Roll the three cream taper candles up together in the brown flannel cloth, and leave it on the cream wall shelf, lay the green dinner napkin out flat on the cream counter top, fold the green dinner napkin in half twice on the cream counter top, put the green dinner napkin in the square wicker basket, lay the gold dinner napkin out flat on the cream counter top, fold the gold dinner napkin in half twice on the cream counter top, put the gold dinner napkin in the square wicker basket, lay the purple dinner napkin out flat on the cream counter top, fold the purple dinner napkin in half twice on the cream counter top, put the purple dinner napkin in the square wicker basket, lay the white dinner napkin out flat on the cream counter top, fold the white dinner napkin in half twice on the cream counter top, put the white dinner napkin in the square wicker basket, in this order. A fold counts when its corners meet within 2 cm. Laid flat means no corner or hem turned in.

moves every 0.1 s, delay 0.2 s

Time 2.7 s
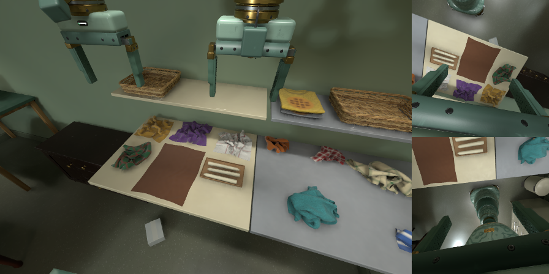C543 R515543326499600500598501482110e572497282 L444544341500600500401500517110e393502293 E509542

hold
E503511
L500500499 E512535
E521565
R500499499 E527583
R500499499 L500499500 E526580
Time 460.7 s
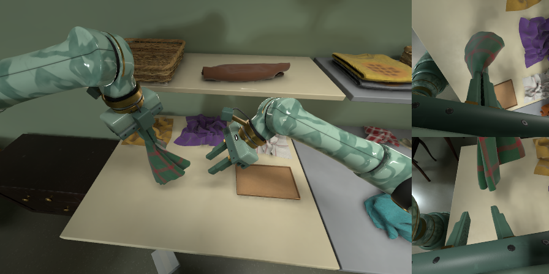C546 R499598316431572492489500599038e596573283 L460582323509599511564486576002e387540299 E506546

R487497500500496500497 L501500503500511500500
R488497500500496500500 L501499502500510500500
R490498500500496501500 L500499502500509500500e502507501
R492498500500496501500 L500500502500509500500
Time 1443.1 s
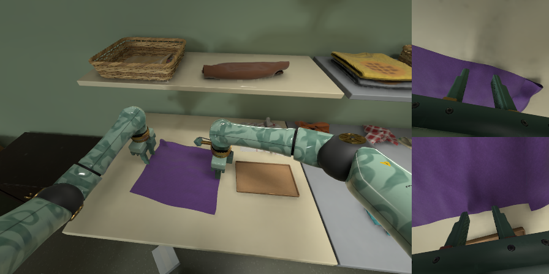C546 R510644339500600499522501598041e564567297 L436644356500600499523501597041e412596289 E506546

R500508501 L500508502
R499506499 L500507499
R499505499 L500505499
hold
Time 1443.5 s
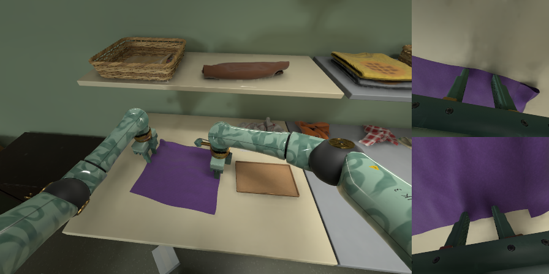C546 R510648341500600500525500597041e561570297 L436649360500600500525500597041e414596291 E506546

hold
hold
R500504499500500500493 L500502500500500500494
hold
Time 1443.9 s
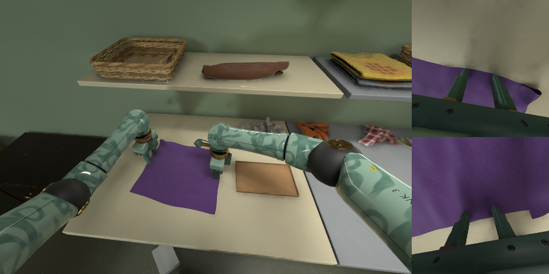C546 R510649342500600500525500597041e561570297 L436650360500600500525500597041e414596291 E506546

hold
hold
R501504500500500500495 L500502500500500500494
hold
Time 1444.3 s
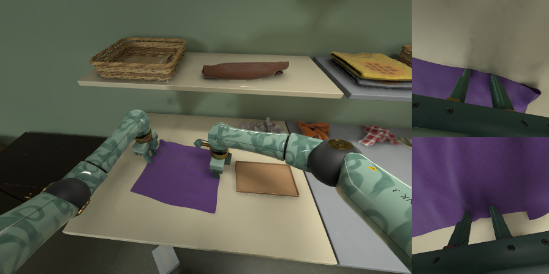C546 R509649342500600500525500597034e561570297 L436650360500600500525500597035e414596292 E506546

hold
hold
R501504499500500500494 L500502500500500500495
hold
hold
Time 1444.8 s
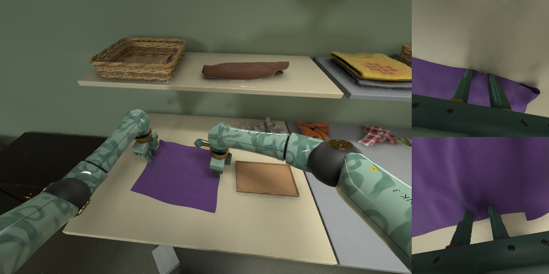C546 R510649342500600500525500597024e561570297 L436650360500600500525500597024e414596292 E506546

hold
R501504500499500500495 L500502500500500500494
hold
hold
R501504499500500499500
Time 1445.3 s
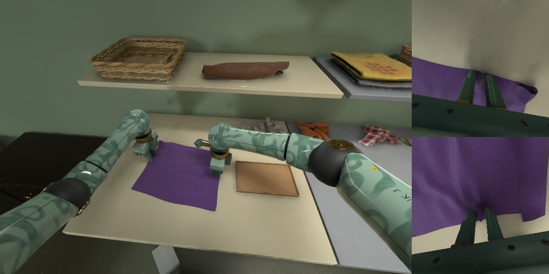C546 R510649342500600500525500597019e561570297 L436650360499600500525500597018e414596292 E506546

R501504499500500499494 L500502500500500500494
hold
hold
hold
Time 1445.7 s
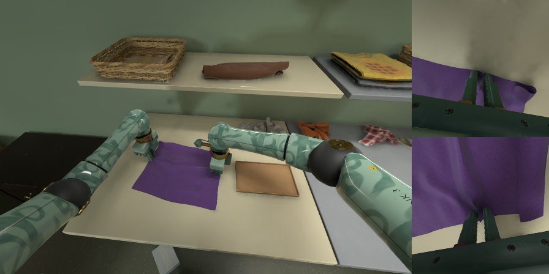C546 R510649342500600500525500597013e561570297 L436650360499600500525500597013e414596292 E506546

R501504500500500500496 L500502500500500499496
hold
L500502500500500500500
hold
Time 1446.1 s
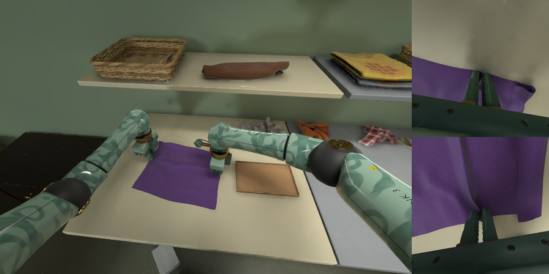C546 R510649342500600500525500597008e561570297 L436650360500600500525500597007e414596292 E506546

R501504499499500500495 L500502500500500500495
hold
hold
hold
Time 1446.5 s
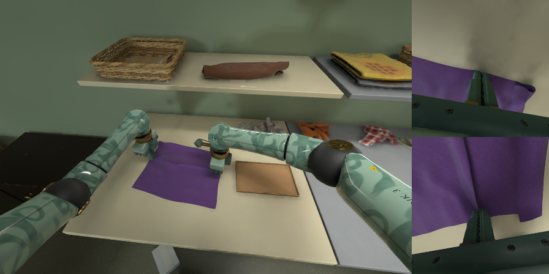C546 R510649341500600500525500597002e561570297 L436650360500600500525500597002e414596292 E506546

hold
hold
R501501499502501499500 L500500499502500500500
R501498498504501499500 L500497498504500499500
R501493496506500499500 L499492496505500498500
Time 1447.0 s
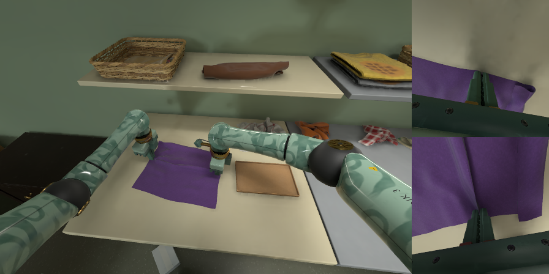C546 R510649341500600500525500597002e561570297 L436650360500600500525500597002e414596292 E506546

R502488496507500498500 L499488494506500498500e489508487
R502485496506500498500e510486504 L498486493507500498500e489507486
R502485496506500498500 L498486494506500498500
R502484497505499499500 L499485493505499499500
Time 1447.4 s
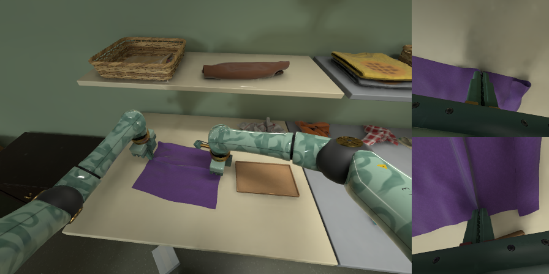C546 R510646340502600508525491596002e565568297 L436646358502600508525492596002e410598287 E506546

R502484496504498499500 L500484492504498499500
R502483496503498499500 L500483491503498499500
R501482497503498499500 L500482490503498499500
R502481497503498499500 L500481490503498500500
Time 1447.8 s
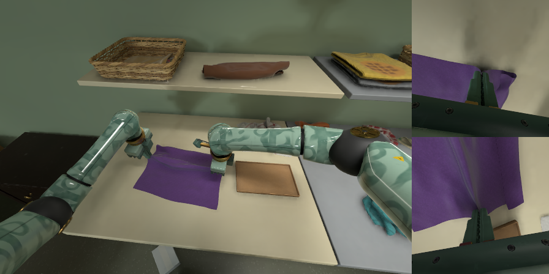C546 R511639339504599516524483596002e569562298 L435640356504599516524483596002e405600282 E506546

R502479497503497500500 L500480490503497500500
R502479497503497500500 L501479491502498499500
R503479498503498499500 L501479492502498499500
R502480499502498499500 L502479494503498499500
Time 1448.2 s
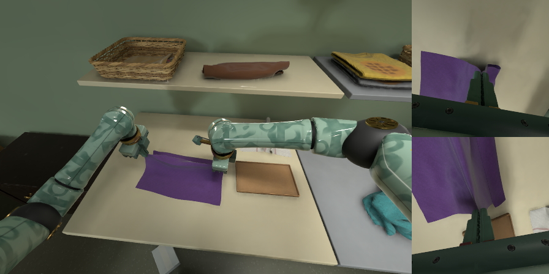C546 R511631337504598521520479596002e573557298 L435632351504598521520478596002e401599279 E506546

R502480499502498499500 L502479495503498499500e496496501
R503478500502498499500 L502478497501498500500e497494505
R504477502501498500500 L503477498501498500500e496490509
R504475504501498500500 L503475498501498500500e494487511
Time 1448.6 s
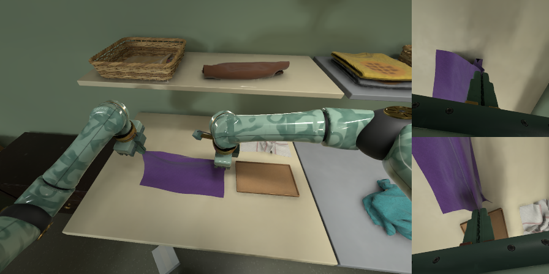C546 R512622337504597525517475595002e575551299 L436623349504597526517474595002e398598279 E506546

R504475505500498500500 L503474498500498500500e493485512
R504475506500498500500 L503475499500498500500e494484512
R504478506501498499500 L503478499500498500500
R503484505501498499500 L502483499500498499500
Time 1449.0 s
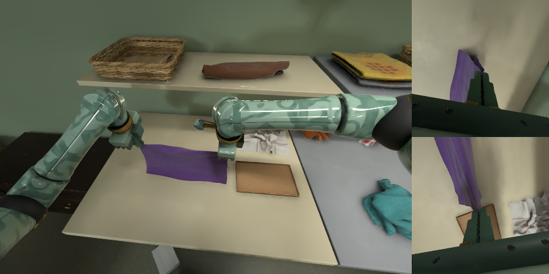C546 R514611338503596526514473595002e578545298 L437612348503596527514473595002e395592283 E506546

R501489503 L501489499500498499500
R501494501500499500500 L501495499
hold
L500499500
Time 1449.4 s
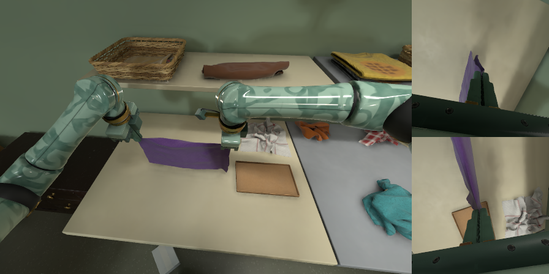C546 R515604340503596527511472595002e579541298 L438605348503596527511473596002e393587287 E506546

hold
hold
hold
hold
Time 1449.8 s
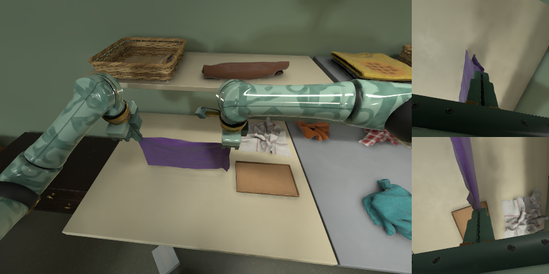C546 R515604340503596527511472596002e579541298 L438604348503596527511473596002e393586287 E506546

hold
hold
hold
hold
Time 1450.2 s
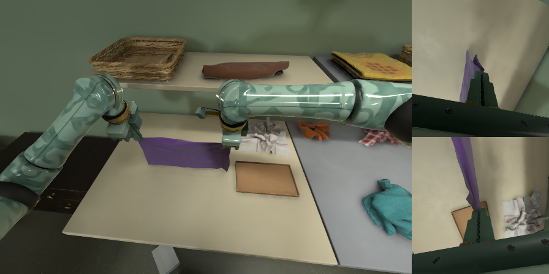C546 R515604340503596527511472596002e579541298 L438605348503596527511473596002e393586287 E506546

hold
hold
R500502503502500500500 L500501503502500500500
R501504507503500500500 L501503507504500500500
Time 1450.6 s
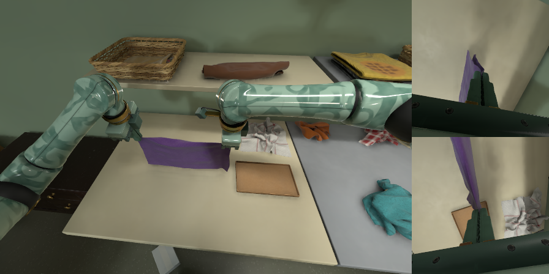C546 R515604340503596527511472596002e579541298 L438605348503596527511473596002e393586287 E506546

R502506511504500500500 L501506511504500500500
R502508513504500500500 L500508513504500500500
R502509512504500499500 L500509512505500500500e514516495
R501509508504500499500 L501509509505500499500e512515494
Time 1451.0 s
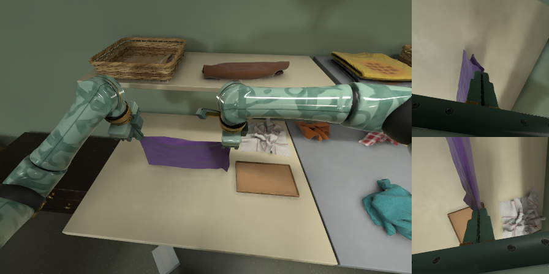C546 R516605343503595531511469594002e579542298 L438606351503595530511469595002e395589287 E506546

R500508504503500500500 L500509504e507511494
R500507501 L499508501502499500500
R500507499502500500500 L500507499
R500508498 L500508498501500500500
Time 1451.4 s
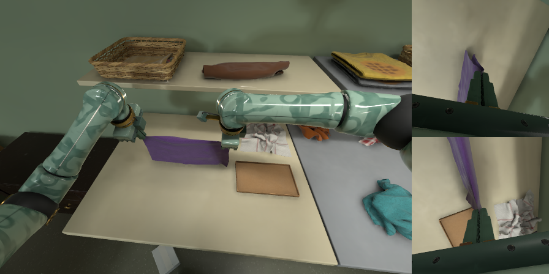C546 R516610347504593535511464593002e578545298 L438610355504593535511464593002e400595284 E506546

R500508498 L500508498
R500508496 L500508496501500500500
R499508489 L499508489
R499507481 L498507482
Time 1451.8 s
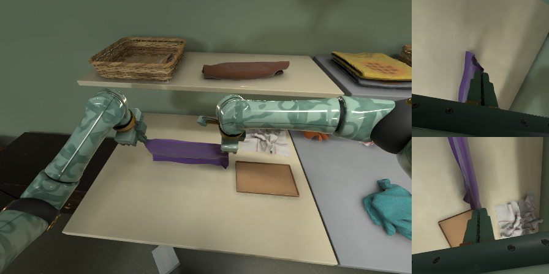C546 R516613347504593537511463592002e578548298 L438614354504593537510463592002e400597282 E506546

R498507474 L497508475
R497509472 L497509471e489507477
R498512474501500500500 L497511474e492508477
R498514478 L497514478500500500500
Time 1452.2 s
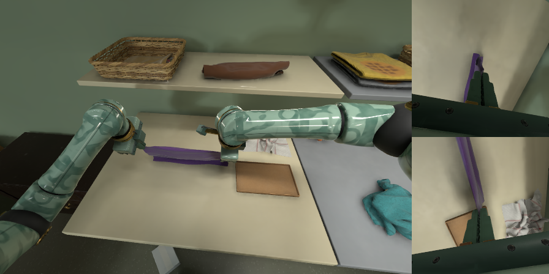C546 R516617340504593537510463592002e580549298 L438617347504593538510462592002e396599276 E506546

R498516481 L498517480
R498517482 L498518482
R499518482 L498519483501500500500
R499519482501500500500 L498520482
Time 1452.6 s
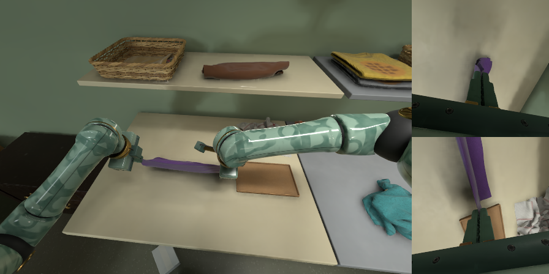C546 R514623330504592538511462592002e580552297 L436623337504593538511462592002e393603265 E506546

R498520481 L499519482501500500500
R498520481502500500500 L498520482502500500500
R498520482 L498521482e498505473
R498520482501500500500 L498520483502500500500
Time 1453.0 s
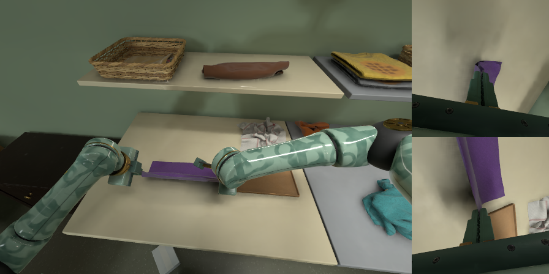C546 R514631322504592539511461591002e579558297 L436632330504592539511461591002e391605255 E506546

R499518483502500500500 L498518483
R499516483 L498516483502500500500
R498513482502500500500 L498514482
R498511481 L498511481502499500500
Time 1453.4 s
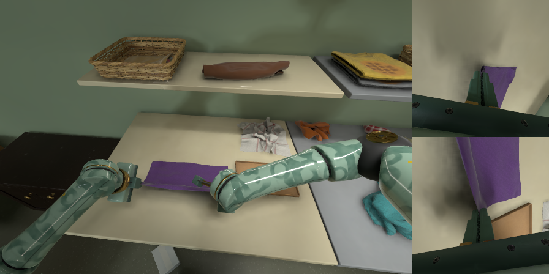C546 R513640315504591541510458590002e577565295 L435640322505591541511459590002e389606244 E506546

R498510481502500499500 L498509482
R498508482 L498509482502500500500
R499506486501500500500 L498507486
R500504491501500500500 L499504490501500500500
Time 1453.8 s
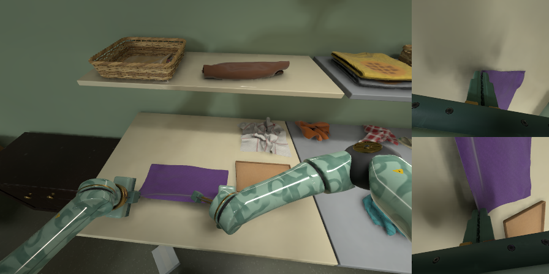C546 R512645307505590544510456589002e575570294 L434646314505590544510456589002e386604235 E506546

R500502495501500500500
hold
hold
L500500499
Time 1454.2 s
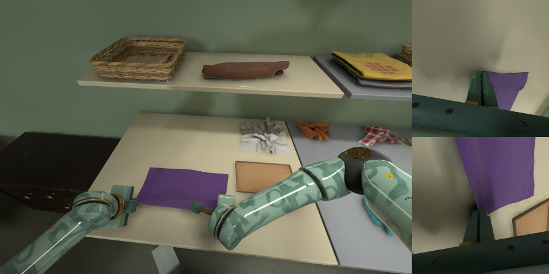C546 R511647303505589545510455589002e574573293 L433648310505589545510455589002e385602230 E506546

R500499500500500500513 L500500499500500500513
L500499500
R500498500500500500528e498496502 L500498499500500500520
R500496500 L500497499
